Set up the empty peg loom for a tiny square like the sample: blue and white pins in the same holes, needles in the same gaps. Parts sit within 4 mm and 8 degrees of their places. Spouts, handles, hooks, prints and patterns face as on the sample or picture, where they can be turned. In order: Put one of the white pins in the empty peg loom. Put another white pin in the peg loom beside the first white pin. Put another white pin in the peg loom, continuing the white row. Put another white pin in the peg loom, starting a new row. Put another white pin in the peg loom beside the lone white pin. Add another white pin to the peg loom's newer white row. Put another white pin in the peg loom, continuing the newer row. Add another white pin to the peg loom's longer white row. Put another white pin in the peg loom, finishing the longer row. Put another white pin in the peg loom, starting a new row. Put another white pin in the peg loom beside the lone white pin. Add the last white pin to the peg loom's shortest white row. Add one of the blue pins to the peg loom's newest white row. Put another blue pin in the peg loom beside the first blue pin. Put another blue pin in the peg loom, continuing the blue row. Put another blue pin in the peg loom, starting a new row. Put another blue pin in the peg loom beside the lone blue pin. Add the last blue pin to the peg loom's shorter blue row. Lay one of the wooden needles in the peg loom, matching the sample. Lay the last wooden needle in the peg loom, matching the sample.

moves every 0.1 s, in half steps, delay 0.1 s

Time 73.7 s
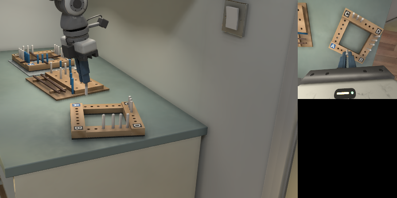C521 R463597514513598513568501427006e388493463

R541508409
R533530429
R522552453
R509562477
R503558493
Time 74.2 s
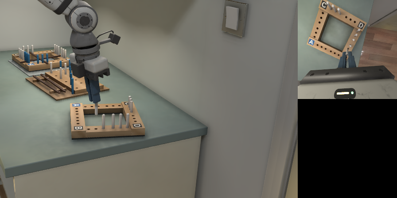C521 R470607497513598512568500427006e394495460

R500538500
R498518501
hold
R500500500
hold
hold
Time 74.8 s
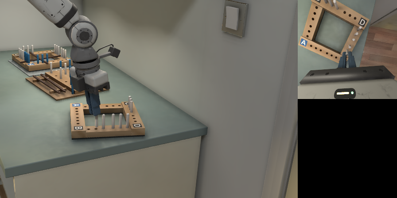C521 R471613497513598512568500427006e397496462

hold
R498504501
R498510501
R498514501
R500516500
hold
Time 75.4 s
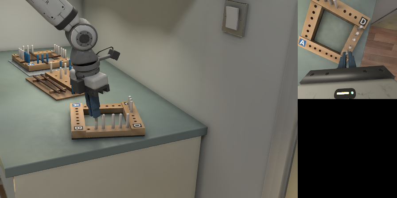C521 R470615498513598512568500427006e398497462

hold
hold
R500506500
R500514500
R500518500
R501520502
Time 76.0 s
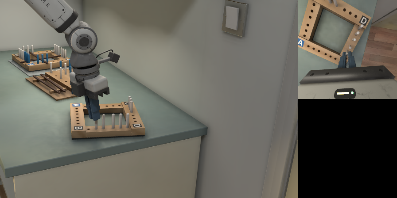C521 R470617497513598512568500427006e400497463

R501516502
R501514502
R501510502
R501504502500498500512
hold
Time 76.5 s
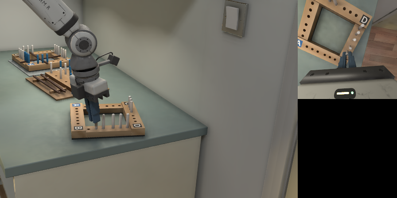C521 R470618497513598512568500427006e400498463

R500504500500500500500
hold
hold
hold
hold
hold
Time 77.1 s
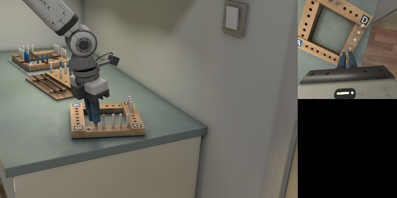C521 R470619497513598512568500427018e400498463

R498494501
R498470501
R498448504
R489446524
R481460548498500501500
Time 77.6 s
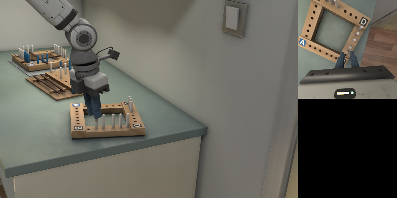C521 R470611498513598512568500427018e395496462

R471476576
R463492593499500503500
R458498601499500503500
R458500601499500503500
R458500601
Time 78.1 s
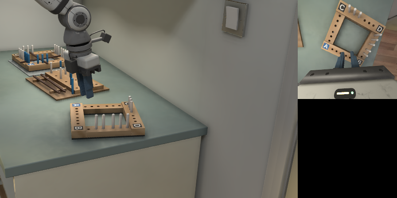C521 R460607521512599510568500427018e392496471

R457500599499500503500
R457500599
R458500601498498501500
R458500601
R458502601499500503500
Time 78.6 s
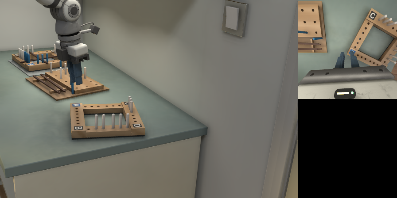C521 R448607548510599508569499427018e392501484

R459500598
R459500598499500503500
R457500599
R458500601499500503500
R460500600
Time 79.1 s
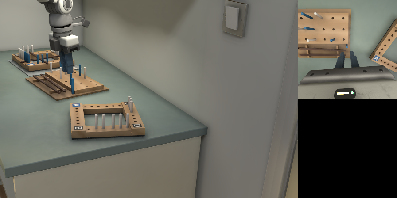C521 R436607576508599507569499427018e390510501

R459500598
R462504592499500503500
R465506582
R476512558
R486514533
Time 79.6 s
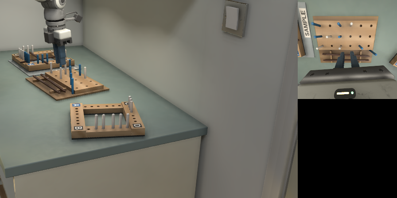C521 R427608599506600506569500427018e389521514

R494510513
hold
R500500500
hold
hold
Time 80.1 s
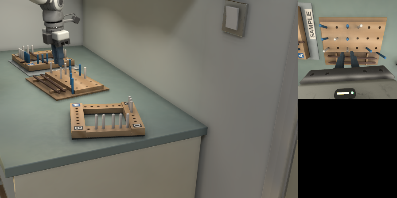C521 R425610603507600506569500427018e389524517

hold
R500520500
R501540502
R504538502
R502524499
